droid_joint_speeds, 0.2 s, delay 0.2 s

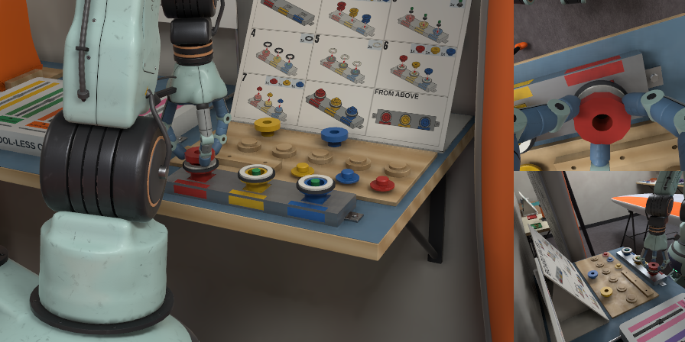R joints -34 5 127 -9 40 -19, 279 199 916, 0 0 -100, 50 86 0, 39, tips 0 -25 146, 26 15 146, -23 14 146. Torso joints 212. Camera -546 -739 1431, 65 64 -41, 69 -72 -4

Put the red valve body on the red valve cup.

[0.00, -0.01, 0.01, 0.01, -0.01, 1.82, 0.83, 0.000, 0.000, 0.000, 0.000, 0.000, 0.000, 0.000, 0.000, 0.000, 0.000]
